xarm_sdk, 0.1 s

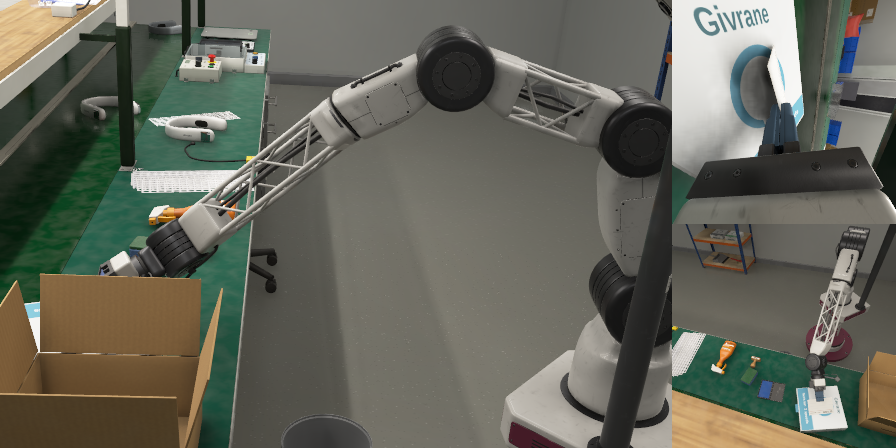R 777 717 98, 35 79 -50, 21 46 86, 0. Camera -471 1486 890, 60 -70 -39, -74 -67 6
arm.set_servo_cartesian([777.0, 716.6, 97.8, 120.1, -0.1, 155.7])
arm.set_gripper_position(0)

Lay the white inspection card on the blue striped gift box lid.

arm.set_servo_cartesian([777.0, 716.5, 97.9, 120.1, -0.1, 155.7])
arm.set_gripper_position(217)
